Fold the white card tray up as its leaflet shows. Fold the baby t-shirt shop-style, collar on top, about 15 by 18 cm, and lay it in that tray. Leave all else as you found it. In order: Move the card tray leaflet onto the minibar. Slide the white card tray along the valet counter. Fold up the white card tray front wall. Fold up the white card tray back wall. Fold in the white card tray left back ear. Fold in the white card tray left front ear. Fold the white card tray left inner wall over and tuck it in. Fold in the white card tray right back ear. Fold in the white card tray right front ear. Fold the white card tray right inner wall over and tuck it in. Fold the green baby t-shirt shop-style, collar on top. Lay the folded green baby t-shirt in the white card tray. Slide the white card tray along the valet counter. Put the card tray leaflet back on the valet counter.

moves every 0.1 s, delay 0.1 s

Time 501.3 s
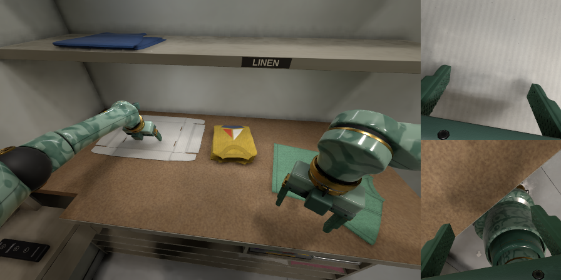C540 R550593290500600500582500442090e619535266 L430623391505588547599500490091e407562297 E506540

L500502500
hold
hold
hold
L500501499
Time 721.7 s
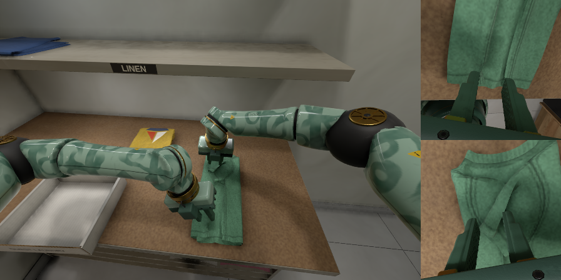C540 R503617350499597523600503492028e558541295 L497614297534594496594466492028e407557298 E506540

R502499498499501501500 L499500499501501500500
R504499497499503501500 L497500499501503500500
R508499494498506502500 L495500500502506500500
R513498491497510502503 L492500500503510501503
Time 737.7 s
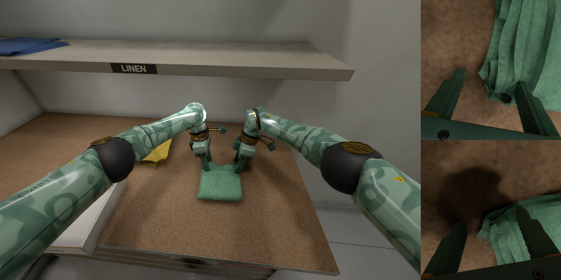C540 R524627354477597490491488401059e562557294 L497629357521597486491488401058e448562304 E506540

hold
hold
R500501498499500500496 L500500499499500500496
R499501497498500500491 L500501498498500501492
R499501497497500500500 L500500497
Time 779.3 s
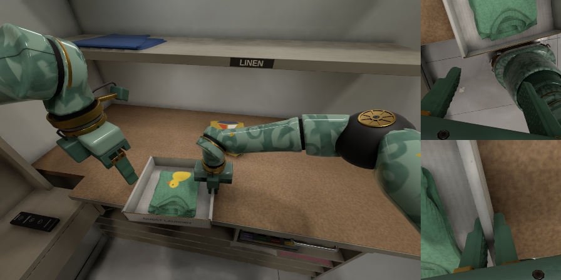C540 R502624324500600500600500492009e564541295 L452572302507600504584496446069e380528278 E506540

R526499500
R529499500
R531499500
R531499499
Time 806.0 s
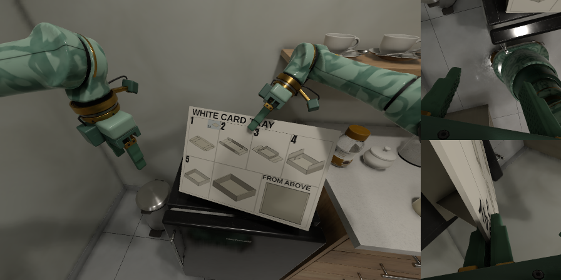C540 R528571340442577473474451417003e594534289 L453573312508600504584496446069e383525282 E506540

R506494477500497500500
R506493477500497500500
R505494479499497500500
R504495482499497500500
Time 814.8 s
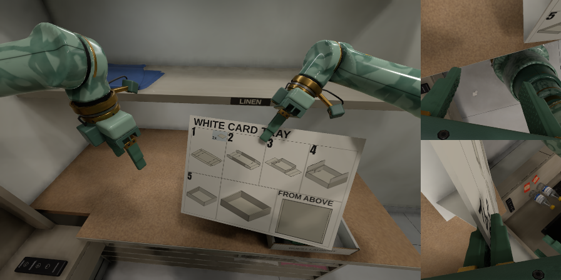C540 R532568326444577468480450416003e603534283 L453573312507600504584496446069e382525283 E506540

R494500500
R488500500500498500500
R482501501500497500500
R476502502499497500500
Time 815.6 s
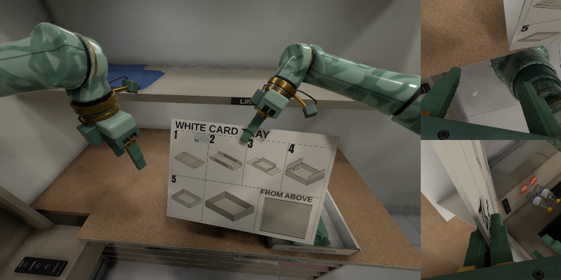C540 R517570327446577465485451414003e591535290 L453573312507600504584496446069e383525282 E506540

R473503502500497500500
R473502502500497500500
R473502502499497500500
R473503502499497500500
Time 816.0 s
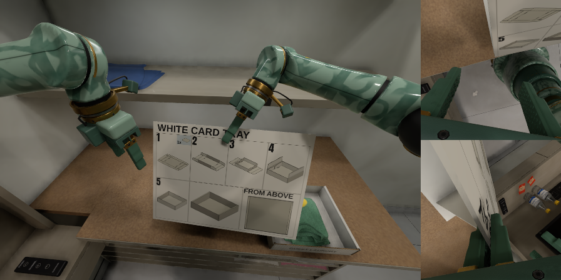C540 R505571328448577462489451414003e580535294 L453573312507600504584496446069e383525282 E506540

R473504502500497500500
R474506502
R475508502500499500500
R476510503
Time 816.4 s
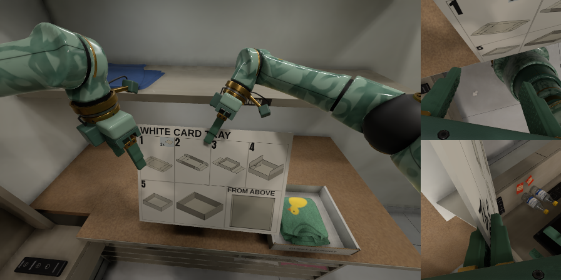C540 R493574329449577461492451413003e568536297 L453573312507600504584496446069e383525282 E506540

R477512503
R477513503
R478513503
R480515503
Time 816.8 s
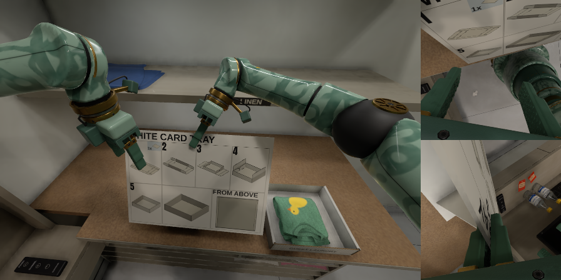C540 R483579331449577460493451413003e557539297 L453573312507600504584496446069e383525282 E506540

R482517503
R486519504
R490521504
R493521503
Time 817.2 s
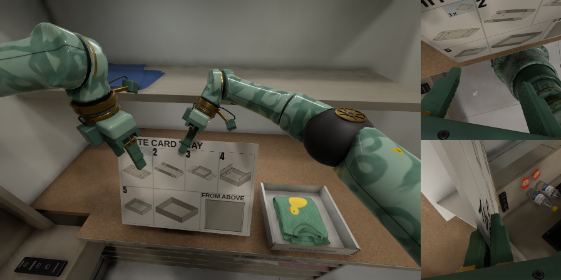C540 R476588333449577460493451413003e546544296 L453573312507600504584496446069e383525282 E506540

R496519502
R498513501
R500508500
R500503500
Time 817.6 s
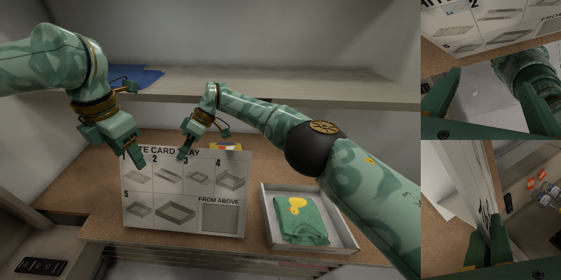C540 R474595334449577460493451413003e542547295 L453573312507600504584496446069e383525282 E506540

hold
hold
hold
hold
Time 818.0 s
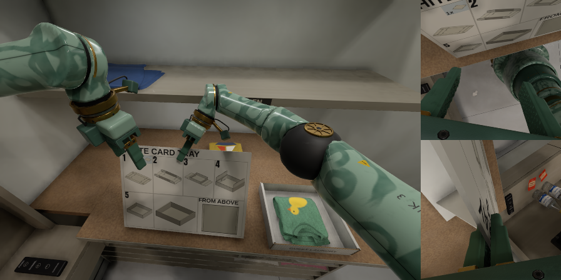C540 R474596334449577461493451413003e541548295 L453573312507600504584496446069e383525282 E506540

hold
R501498498
hold
R501498499499499500500
hold
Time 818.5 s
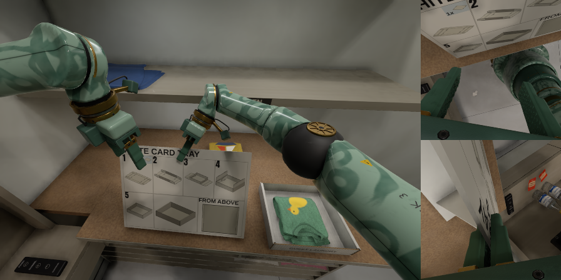C540 R474596334450577460493450414003e540547295 L453573312507600504584496446069e382525282 E506540

R499499499500500500500
R500499499
R501500499
R501501499
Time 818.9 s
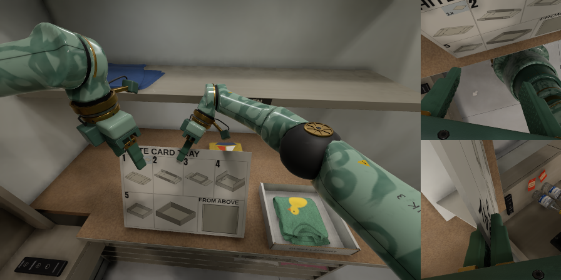C540 R474596334450577460493451413003e540548295 L453573312507600504584496446069e382525282 E506540

R500503498
R500503498
R501503499
R501502499
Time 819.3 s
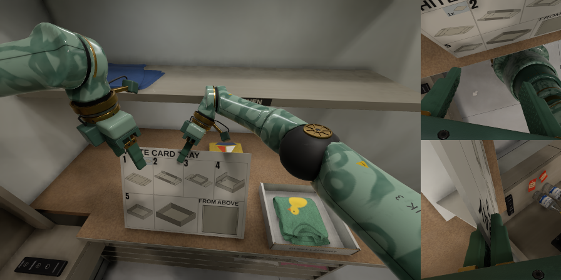C540 R474598334450577460493451413003e540548295 L453573312507600504584496446069e383525282 E506540

R500502499
R500501499
R500501499
R500501499
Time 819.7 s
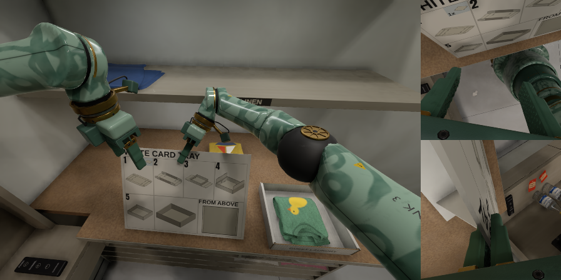C540 R474598334449576460493450414003e540549294 L453573312507600504584496446069e383525282 E506540

hold
hold
R500501499501500500517
R500500499501500500540
R500499499500500500538
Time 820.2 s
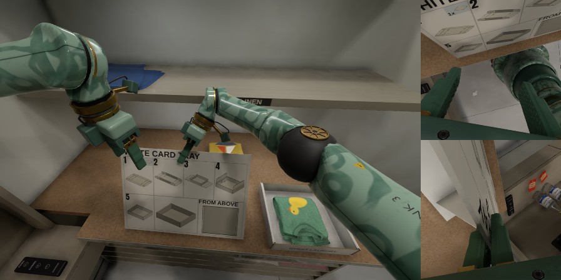C540 R474599334450577460493451413032e541549295 L453573312508600504584496446069e383525282 E506540

hold
hold
R500499500500500500535
hold
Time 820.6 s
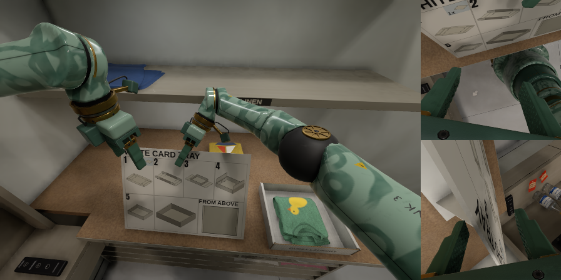C540 R474598334450577460493450413069e540549295 L453573312508600504584496446069e383525282 E506540

R501499499
hold
hold
R500496499
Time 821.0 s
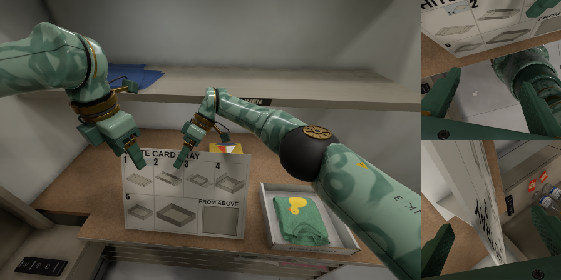C540 R474598334450577460493450413090e541549295 L453573312507600504584496446069e383525282 E506540

R500491499
R500484498
R501478497
R503472496
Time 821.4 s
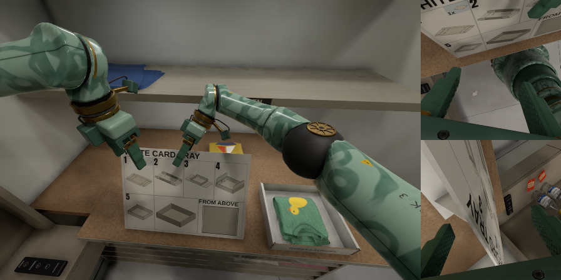C540 R474593334450577460493450413090e544546296 L453573312508600504584496446069e383525282 E506540

R504468495
R507469494501498499500
R509474492502496499503
R512484487504493499500
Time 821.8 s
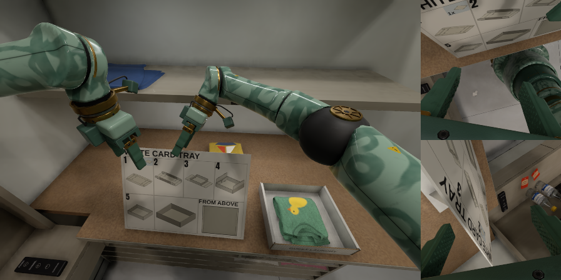C540 R477581332451578460494452413090e550538297 L453573312508600504584496446069e383525282 E506540

R515491484506490498500
R517496483507488498500
R517499482507488497503
R518500482507488497500
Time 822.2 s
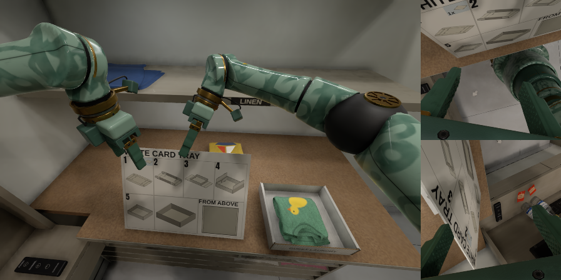C540 R483578325459582461506460409096e560534297 L453573312508600504584496446069e383525282 E506540

R518499482508487497500
R518499482508487497500
R518499482507487497504
R519500483507487497500
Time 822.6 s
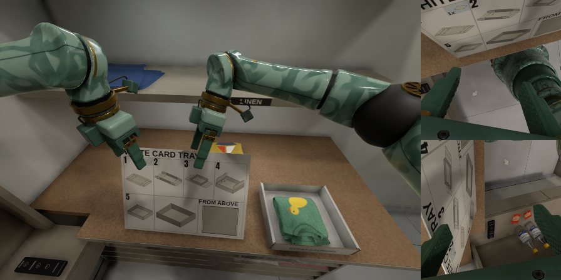C540 R491577318469589465522471407100e569531296 L453573312508600504584496446069e383525282 E506540

R520501485507487497500
R524502486507488497500
R529504488507489498503
R533505489506490498500
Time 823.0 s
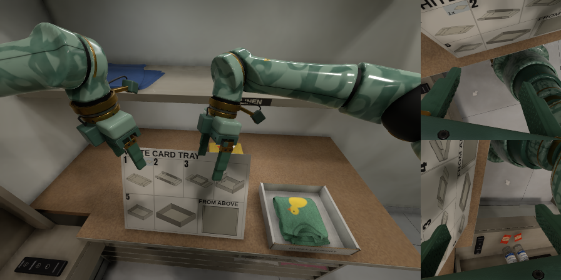C540 R500578312479593471538480410103e579527294 L453573312508600504584496446069e383525282 E506540

R534506491506490497500
R534506491506489497500
R534506491506489498500
R535506491506490498500
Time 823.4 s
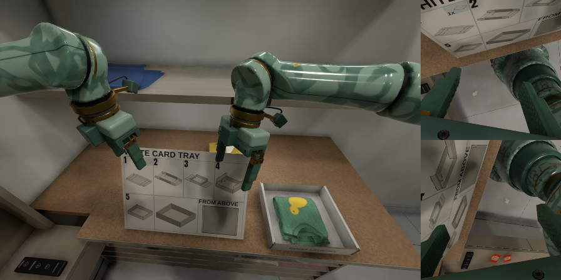C540 R515581308486596477551487415103e591525289 L453573312508600504584496446069e383525282 E506540

R535506492506490497503
R535506492506490497500
R534506491506490497500
R534506491506490497500
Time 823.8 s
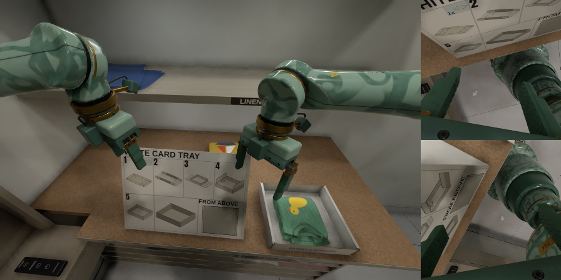C540 R530584305492599485563493423106e602524282 L453573312508600504584496446069e383525282 E506540

R534506492506490497503
R534506492506489498500
R533505492506490498500
R530505492505491497500
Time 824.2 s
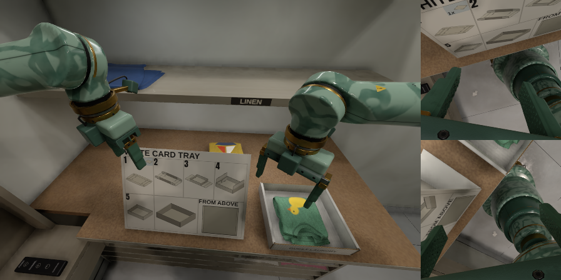C540 R545587301497600494574498433109e614524273 L453573312508600504584496446069e383525282 E506540

R526504493505492498500
R518503495503494498500
R511502497502497499500
R505501499
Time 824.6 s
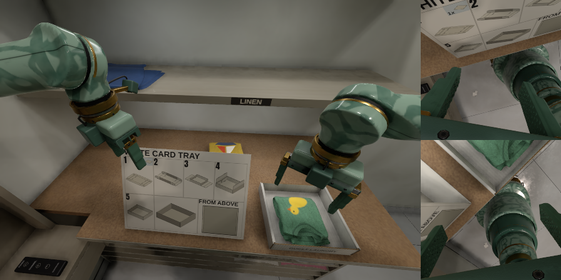C540 R554589299500600499581500441109e619524266 L453573312508600504584496446069e382525283 E506540

hold
hold
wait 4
R499500500
hold
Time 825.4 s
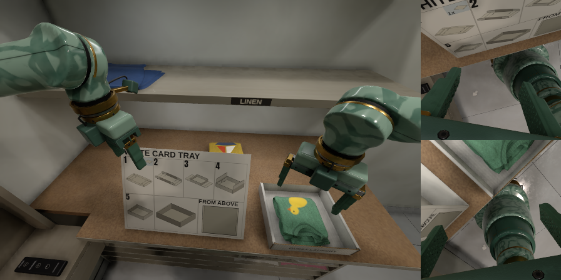C540 R555589299500600500581500441109e620524266 L453573312507600504584496446069e383525283 E506540

R500500500
hold
hold
hold
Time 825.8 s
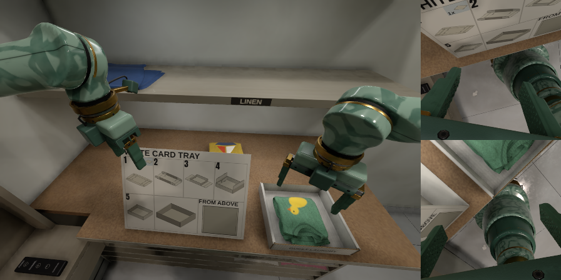C540 R555589299500600500581500441109e620524266 L453573312507600504584496446069e383525283 E506540

hold
hold
hold
hold
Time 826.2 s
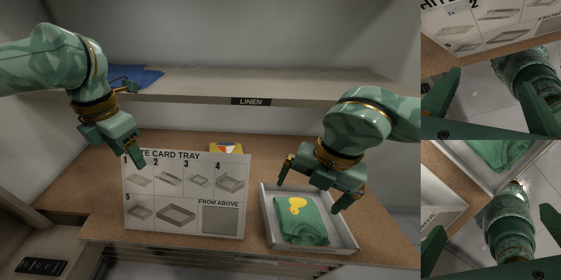C540 R555589299500600500581500441109e620524266 L453573312507600504584496446069e383525283 E506540

done
